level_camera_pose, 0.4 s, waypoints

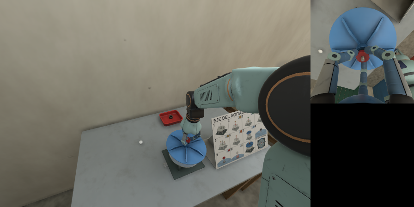R 164 528 384, 0 100 1, 33 1 -95, 26, tips 0 -19 146, 21 3 146, -16 15 146. Base. Camera 721, 0 61 79, 100 0 0
R541632346500600501533501405026t500500500i500500500m500500500 B500500500

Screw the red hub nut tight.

R541632346500600501532501405031t500496500i504501500m497502500
